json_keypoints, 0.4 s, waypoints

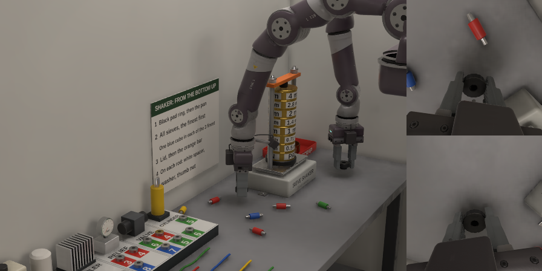R 314 -139 39, 0 0 -100, 75 66 0, 34. L 486 193 37, 1 0 -100, 54 -84 1, 34. Base. Camera -358 1722 776, 51 -80 -32, -85 -53 -1
{"right": {"points": [314.0, -139.2, 159.1, 293.8, -157.0, 39.1, 334.6, -121.3, 39.2]}, "left": {"points": [484.7, 193.1, 156.8, 500.8, 169.8, 37.1, 471.5, 215.3, 36.6]}, "base": [0.0, 0.0, 0.000]}

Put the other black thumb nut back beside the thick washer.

{"right": {"points": [314.7, -139.1, 165.1, 297.8, -153.7, 45.1, 331.3, -124.4, 45.1]}, "left": {"points": [485.2, 192.7, 164.0, 498.1, 173.6, 44.2, 474.2, 210.7, 43.8]}, "base": [-0.1, 0.1, 0.000]}
